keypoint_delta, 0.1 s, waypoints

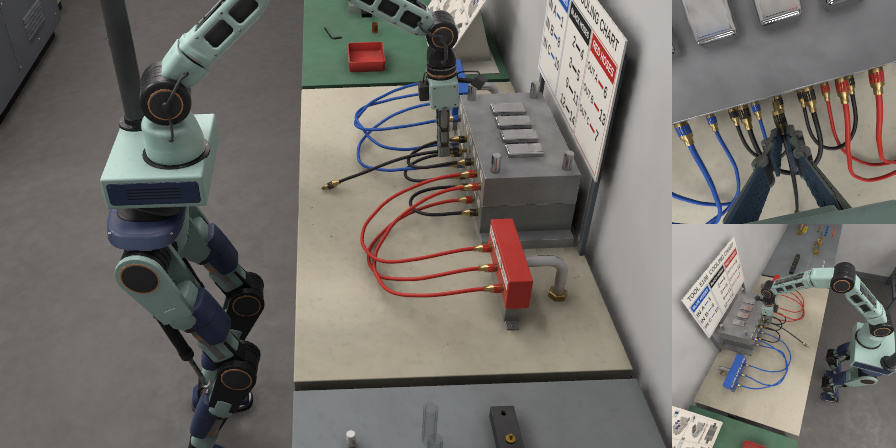R 218 958 1514, 7 100 -1, 2 -1 -100, 9. Base. Camera 1095, -2 61 79, 100 3 0

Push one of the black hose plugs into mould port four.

R509500498500500492499500510 B500500500
